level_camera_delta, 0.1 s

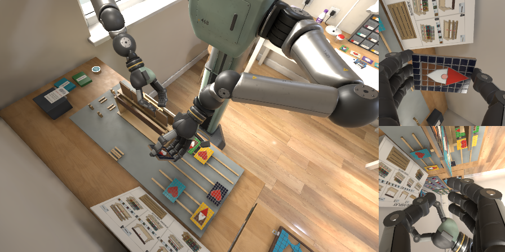R -63 588 425, 49 66 -57, 77 -2 63, 17, tips 0 -18 145, 23 17 147, 0 17 146, -23 17 147. L -20 572 227, -57 60 -55, -54 -79 -30, 83, tips 0 52 145, 23 -48 147, 0 -48 147, -23 -49 147. Base. Camera 1742, 9 86 50, 99 -11 0

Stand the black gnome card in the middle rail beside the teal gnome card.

R493490460510497484499t500500500i500500500m500500500r500500500 L500500501500500501485t500467496i500518499m500517499r500518499 B500500500
